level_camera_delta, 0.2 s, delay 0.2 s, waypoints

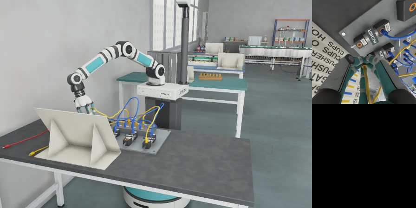R -392 540 1469, 30 95 -8, 93 -31 -21, 9, tips 0 -11 146, 10 -3 146, 8 9 147, -9 11 146, -12 -4 147. Base. Camera 1499, 0 29 96, 100 -1 0

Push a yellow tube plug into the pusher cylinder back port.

R499539500500500500510t500523483i469510473m479472472r521474475l534510471 B501499500
